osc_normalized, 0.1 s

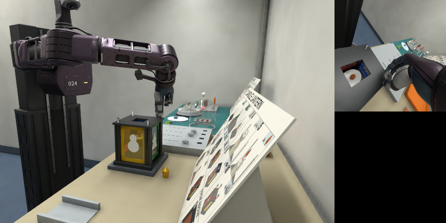R 510 26 136, 1 -1 -100, -58 82 -1, 18, tips 13 23 104, 20 54 106, 5 54 105, -8 34 54, -18 33 48. Base. Camera 900 -563 287, -51 84 -20, 85 52 2

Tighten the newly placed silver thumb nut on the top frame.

[0.000, 0.000, 0.000, 0.000, 0.000, 0.000, 0.92, 0.000, 0.000, 0.000, 0.000, 0.000, 0.000, 0.000, 0.000, 0.000, 0.000, 0.000, -0.010, 0.000, 0.000, 0.000, 0.000, 0.000, 0.000]
